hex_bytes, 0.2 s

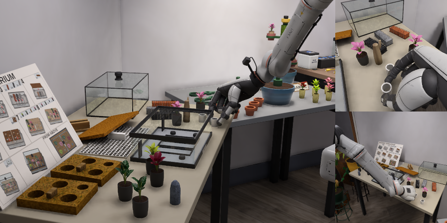R 181 501 1510, -45 82 -36, -51 9 85, 4, tips 21 44 177, 31 89 178, 8 52 100, -13 48 93, -28 48 86. Base. Camera 526, 0 30 95, 100 0 0

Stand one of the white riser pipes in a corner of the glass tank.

800800800800800800FAA8008008008017F1803800800800800800800800800800800800800
